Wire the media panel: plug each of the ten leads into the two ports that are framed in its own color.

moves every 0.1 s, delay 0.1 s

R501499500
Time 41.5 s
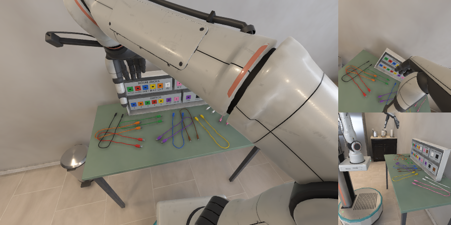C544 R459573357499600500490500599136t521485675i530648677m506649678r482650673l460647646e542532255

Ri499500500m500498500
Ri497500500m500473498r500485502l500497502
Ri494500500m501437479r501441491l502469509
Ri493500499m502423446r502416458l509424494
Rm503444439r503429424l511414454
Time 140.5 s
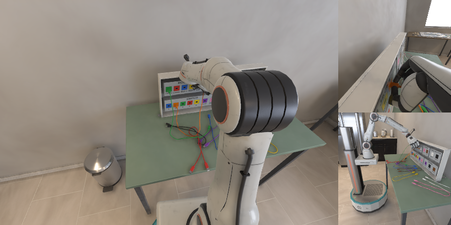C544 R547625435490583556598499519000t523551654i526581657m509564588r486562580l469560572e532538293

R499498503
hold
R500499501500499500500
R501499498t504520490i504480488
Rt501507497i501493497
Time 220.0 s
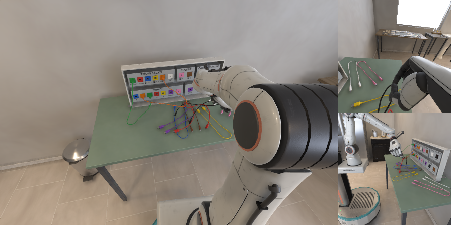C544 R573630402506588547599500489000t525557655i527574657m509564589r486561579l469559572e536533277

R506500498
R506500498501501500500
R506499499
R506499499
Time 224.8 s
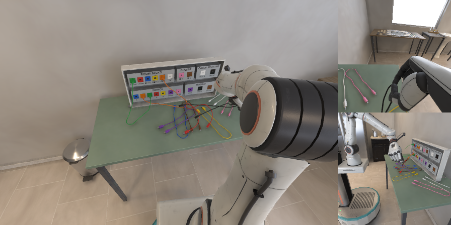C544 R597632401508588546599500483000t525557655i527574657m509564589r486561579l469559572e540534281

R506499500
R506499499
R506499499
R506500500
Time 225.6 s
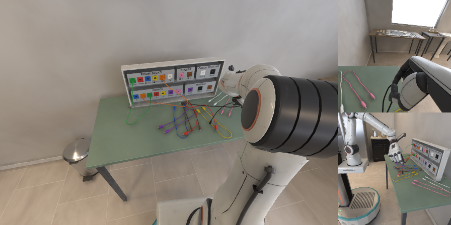C544 R602633402509588547598500482000t525557655i527574657m509564589r486561579l469559572e541535283

R506499500
R505499500
R506500499500501500500
R506499499
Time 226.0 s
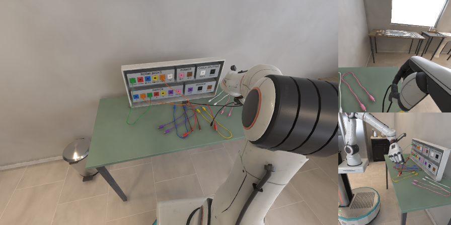C544 R604633402509588547598500481000t525557655i527574657m509564589r486561579l469559572e541535283

R506499499
R506499500
R506499500
R506499499
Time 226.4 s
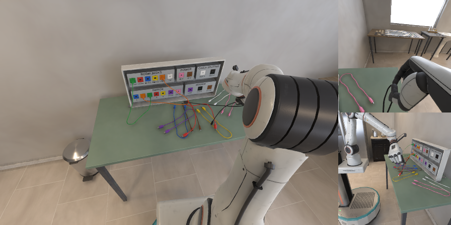C544 R607633402509588547598500481000t525557655i527574657m509564589r486561579l469559572e542535284

R506499499500501500500
R506499499
R506500499
R507500499
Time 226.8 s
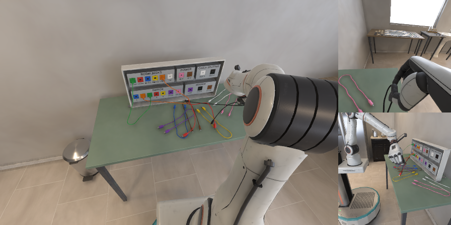C544 R609633403509588546598500480000t525557655i527574657m509564589r486561579l469559572e543535285

R507499499
R506499499
R506499499500501500500
R506500500
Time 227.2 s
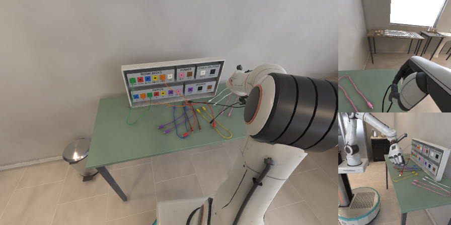C544 R612633403509588546598500480000t525557655i527574657m509564589r486561579l469559572e543536286

R506500500
R505499499
R505499499
R505499500
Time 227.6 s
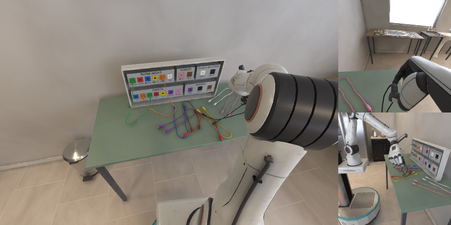C544 R615633403510588546598500479000t525557655i527574657m509564589r486561579l469559572e544536287

R505499500500501499500
R505499500
R505500500
R506500499
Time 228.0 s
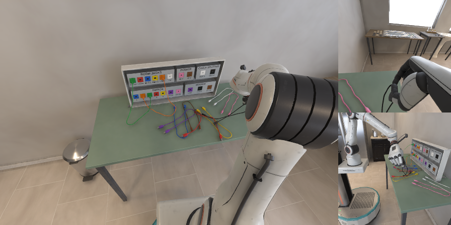C544 R617633403511588546598500478000t525557655i527574657m509564589r486561579l469559572e545536288

R506500499
R506499500
R505499500500501500500
R504499499
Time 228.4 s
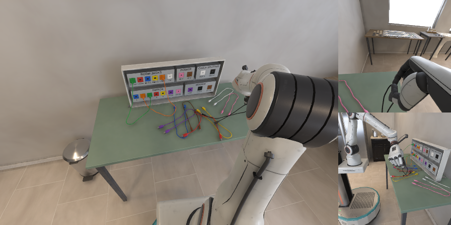C544 R620634403511588546598500478000t525557655i527574657m509564589r486561579l469559572e546537289

R503499499
hold
hold
hold
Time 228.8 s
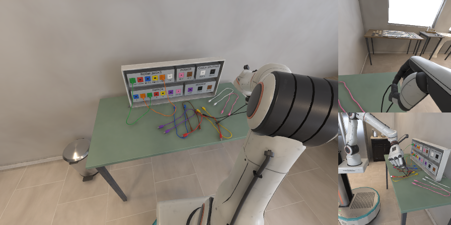C544 R621633403511588546597500477000t525557655i527574657m509564589r486561579l469559572e546537289

hold
R499499499
R498499499
hold
hold
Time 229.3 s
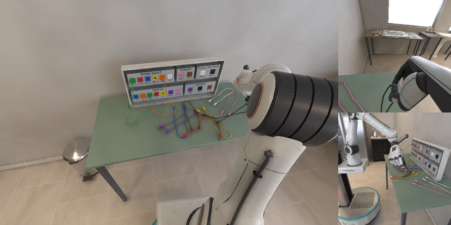C544 R620633403511588546597500477000t525557655i527574657m509564589r486561579l469559572e546537289

R501499500
R510498502
R519497504500501500500
R525497506500502500500
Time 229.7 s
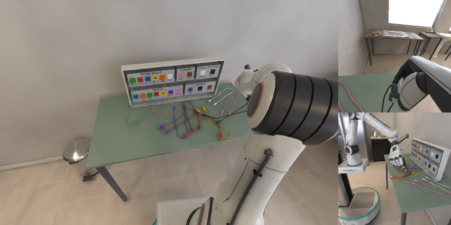C544 R625633405511588546597500477000t525557655i527574657m509564589r486561579l469559572e548538291

R526496507501503500500
R526496507
R525494506500502500500
R524491506500502500500
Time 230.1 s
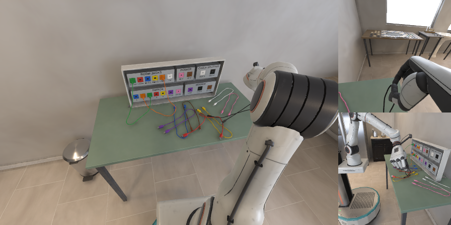C544 R636632408512588545597500474000t525557655i527574657m509564589r486561579l469559572e552541296

R523488507501502499500
R520484508501502499500
R518480507
R514477507500502499500
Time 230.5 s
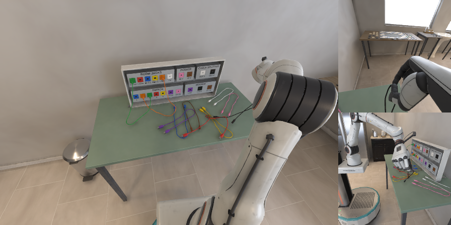C544 R645626411513588545596500472000t525557655i527574657m509564589r486561579l469559572e555543299

R511476506
R509474507
R508474506501501500500
R506473506
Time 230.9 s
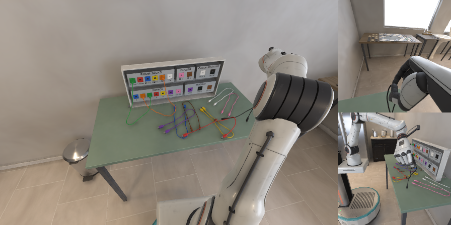C544 R650615415514588545595500470000t525557655i527574657m509564589r486561579l469559572e558545302

R505472505
R505472505
R506472505500501500500
R505473505
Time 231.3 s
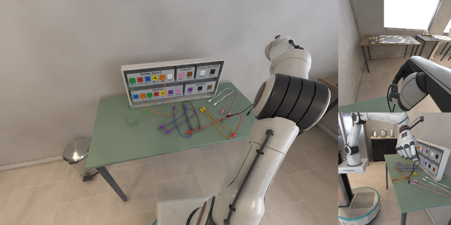C544 R653603418515588545595500469000t525557655i527574657m509564589r486561579l469559572e559547304

R505473506
R505473506
R505473505501501499500
R504477504
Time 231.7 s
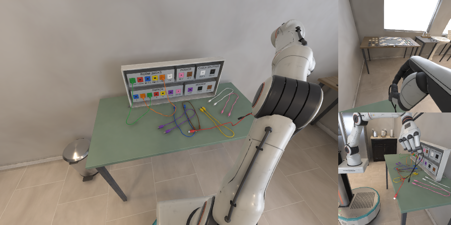C544 R655592421515588545595500468000t525557655i527574657m509564589r486561579l469559572e562550308

R502481503
R501489501500500500500
hold
hold
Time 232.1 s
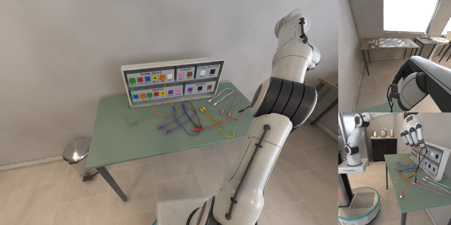C544 R656587422515588545595500467000t525557655i527574657m509564589r486561579l469559572e563552311

hold
R499498499
hold
hold
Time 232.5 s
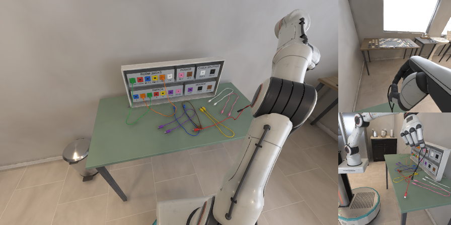C544 R656587422516588545595500468000t525557655i527574657m509564589r486561579l469559572e563552311

hold
hold
hold
hold
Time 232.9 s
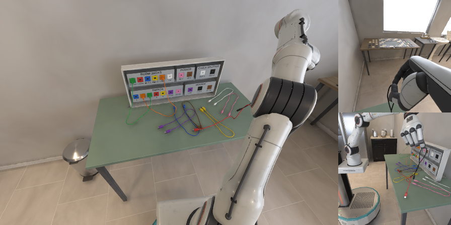C544 R656587422516588545595500468000t525557655i527574657m509564589r486561579l469559572e563552311

hold
hold
hold
hold
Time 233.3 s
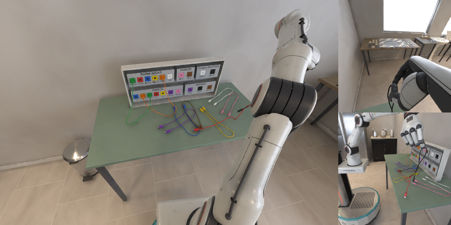C544 R656587422516588545595500468000t525557655i527574657m509564589r486561579l469559572e563552311

hold
hold
hold
hold
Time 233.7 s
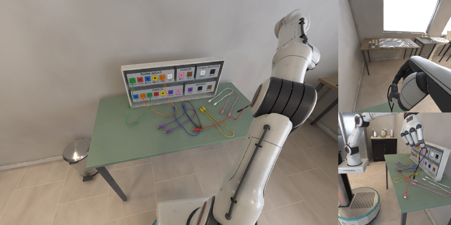C544 R656587422516588545595500468000t525557655i527574657m509564589r486561579l469559572e563552311

hold
hold
hold
hold
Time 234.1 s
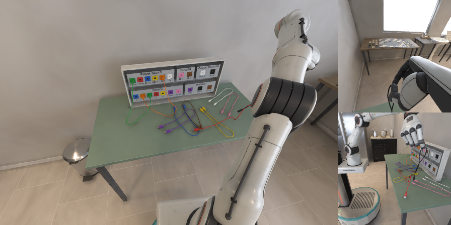C544 R656587422516588545595500468000t525557655i527574657m509564589r486561579l469559572e563552311

hold
hold
hold
hold
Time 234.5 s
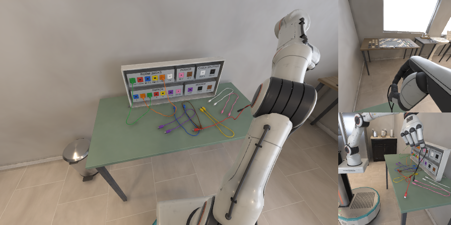C544 R656587422516588545595500468000t525557655i527574657m509564589r486561579l469559572e563552311

hold
hold
hold
hold
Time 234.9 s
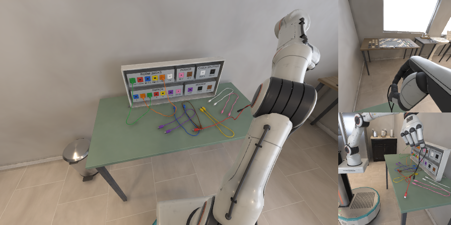C544 R656587422516588545595500468000t525557655i527574657m509564589r486561579l469559572e563552311

hold
hold
hold
hold
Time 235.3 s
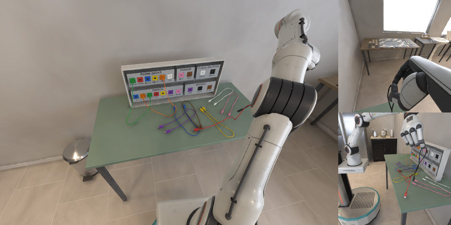C544 R656587422516588545595500468000t525557655i527574657m509564589r486561579l469559572e563552311

hold
hold
hold
hold
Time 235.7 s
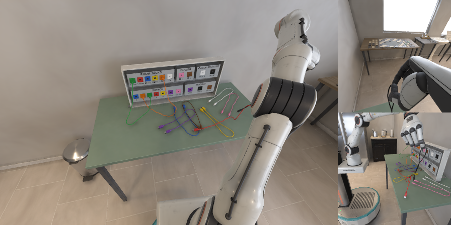C544 R656587422516588545595500468000t525557655i527574657m509564589r486561579l469559572e563552311

R491488496500499500500
R483478494500498500500
R477471492500497500500
R475471492500497500500
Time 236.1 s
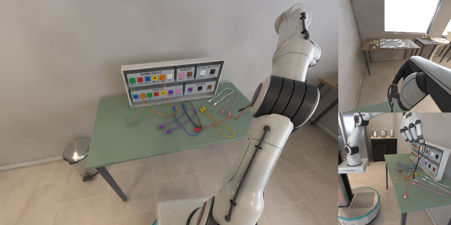C544 R650580420514588545595500470000t525557655i527574657m509564589r486561579l469559572e560549307

R474470493500497500500
R474470492500497501500
R475470492500497501500
R476470492500497500500
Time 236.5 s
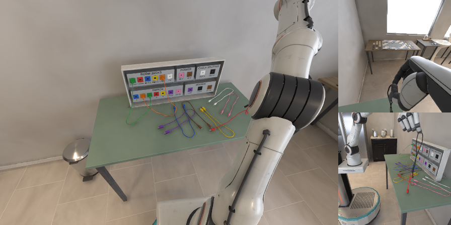C544 R639567417512588546597500474000t525557655i527574657m509564589r486561579l469559572e555545303

R477472492500497500500
R478475493499497501500
R483479495499497501500
R488485496500498500500
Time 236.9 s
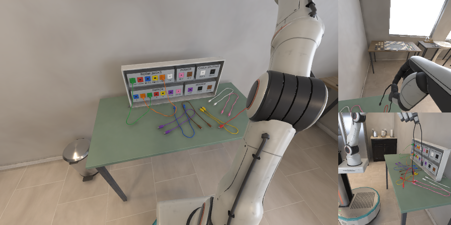C544 R630556415510588546598500478000t525557655i527574657m509564589r486561579l469559572e552543300

R493491497
hold
hold
hold
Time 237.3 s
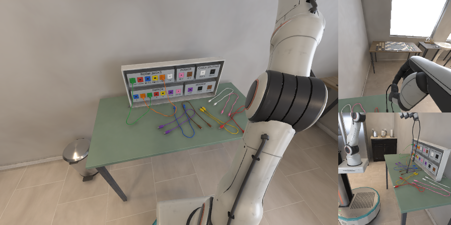C544 R628554414510588546598500479000t525557655i527574657m509564589r486561579l469559572e552542300

hold
hold
hold
hold
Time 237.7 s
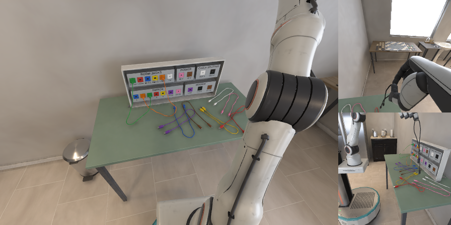C544 R628554414510588546598500479000t525557655i527574657m509564589r486561579l469559572e552542300

R489501496500499500500
R477503493500498500500
R465503490500497500500
R459505488500497500500
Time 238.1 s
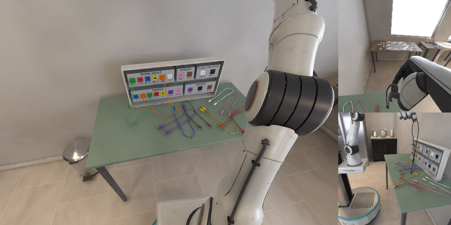C544 R620556412509588547598500482000t525557655i527574657m509564589r486561579l469559572e547538293

R455506487500497500500
R452507486500496501500
R453506487499496501500
R453506487499496501500
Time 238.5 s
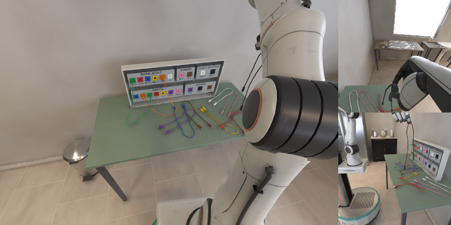C544 R600559407507588547599500487000t525557655i527574657m509564589r486561579l469559572e539534279

R453507487499496501500
R453507487499496501500
R453507487499496501500
R453506487499496501500
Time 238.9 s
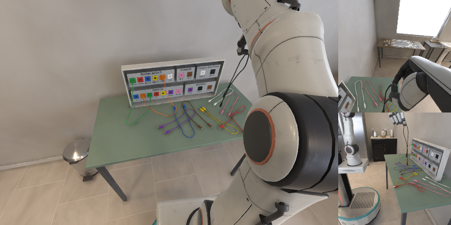C544 R579562401504588548600499492000t525557655i527574657m509564589r486561579l469559572e536532268

R453506488499496501500
R453507488499496501500
R454507488499496501500
R454507488499496501500
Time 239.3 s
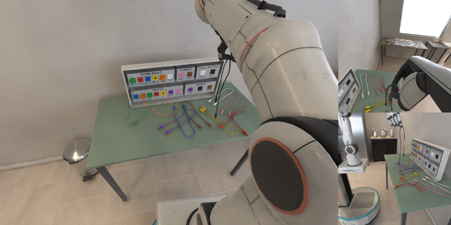C544 R558565396502588547600499497000t525557655i527574657m509564589r486561579l469559572e536532261

R453507488499496501500
R453507488500496501500
R452507488500495501500
R453507489499495501500
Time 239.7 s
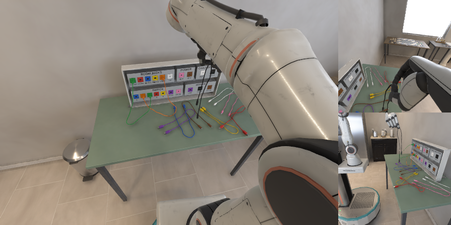C544 R537569391499588548600499503000t525557655i527574657m509564589r486561579l469559572e537532257

R453508489499496502500
R454510489499496502500
R454511488499495501500
R454513488499495501500
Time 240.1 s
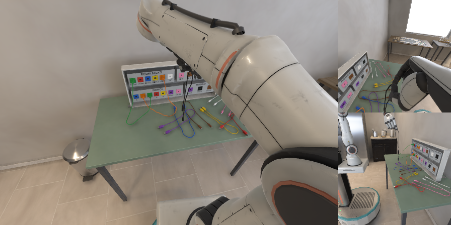C544 R517573385496588547600499509000t525557655i527574657m509564589r486561579l469559572e538532258

R455515489499495501500
R456517490499495501500
R456518490499495501500
R456519489500495501500
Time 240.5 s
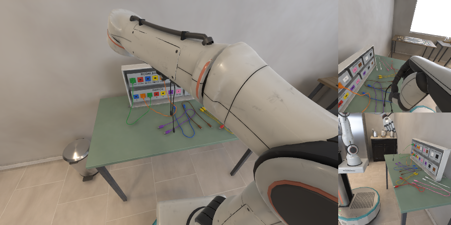C544 R497580380494588547599499516000t525557655i527574657m509564589r486561579l469559572e536532261

R456521489500495501500
R457523490499496501500
R459525491499497501500
R462527491500497502500
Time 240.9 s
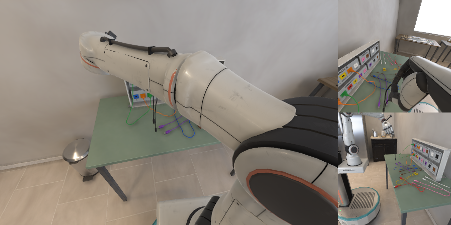C544 R478590375491588546598499521000t525557655i527574657m509564589r486561579l469559572e530532266

R464530491
R464533492499498501500
R466535492
R468535492
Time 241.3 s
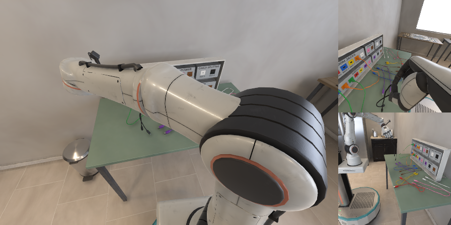C544 R463605371490588546597499523000t525557655i527574657m509564589r486561579l469559572e522533271

R468536492
R468536493
R468536493
R468536493
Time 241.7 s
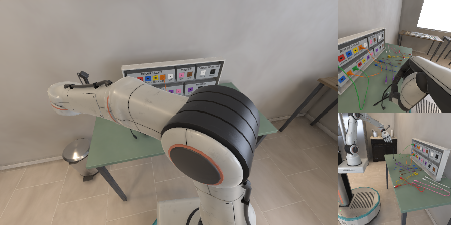C544 R448621368490588546597499523000t525557655i527574657m509564589r486561579l469559572e510537277

R468535492
R468535492
R467535493
R467536493
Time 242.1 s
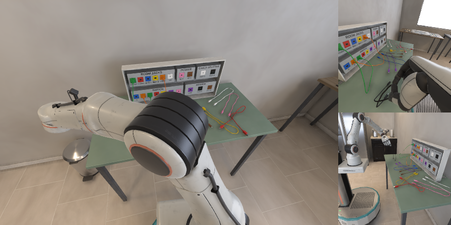C544 R434637364490588546597499523000t525557655i527574657m509564589r486561579l469559572e496544281

R467536492
R467535492
R467535492
R467535493
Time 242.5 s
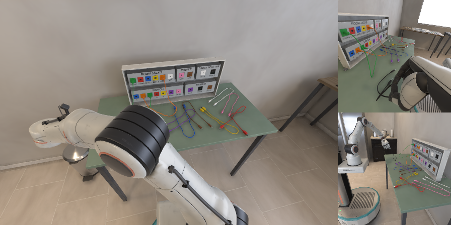C544 R419652361490588546597499522000t525557655i527574657m509564589r486561579l469559572e482554284

R466535493
R466535492
R468534492
R472533494
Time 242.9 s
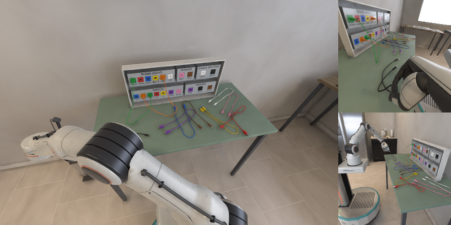C544 R405668357490588546597499522000t525557655i527574657m509564589r486561579l469559572e468568285

R478531495
R484527497
R491521499
R495517500t504527483
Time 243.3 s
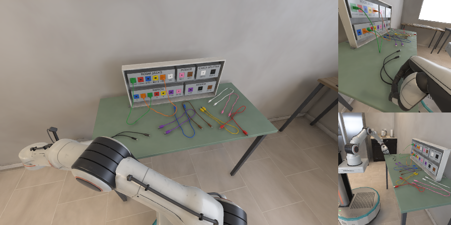C544 R398680355490588546597499523000t525558655i527574657m509564589r486561579l469559572e461579286

R498509500
hold
hold
R501499500
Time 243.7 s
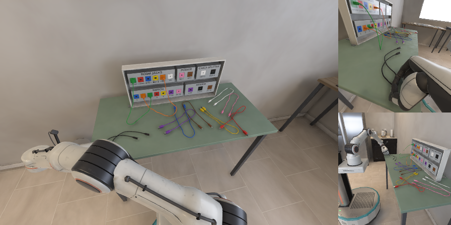C544 R397682355489588546597500523000t525558655i527574657m509564589r486561579l469559572e461581286

hold
R502500500
hold
R502499500
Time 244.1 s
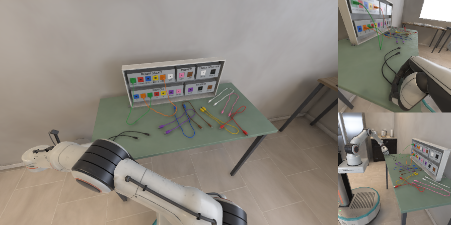C544 R397682355489588545597500523000t525558655i527574657m509564589r486561579l469559572e461581286

hold
hold
hold
R501501500t503522487i505479486m500500501r500500501l500500501
R501502500t499503498i500498497m500500503r500497504l501500504
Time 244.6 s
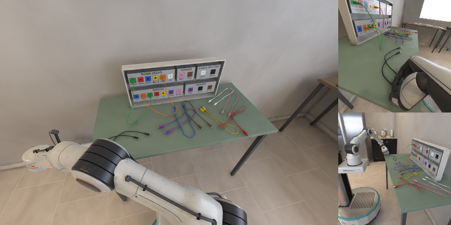C544 R397683356489588545597500523000t525558655i527574657m509564589r486561580l469559572e461581286

Rt497481506i496522506m500499508r500498507l501497510
Rt495471508i495531507m500498509r500497512l501498506
R501498499t494467507i495533506l500499504
R502498499t494471505i496526504m499500508r500499506l500500502
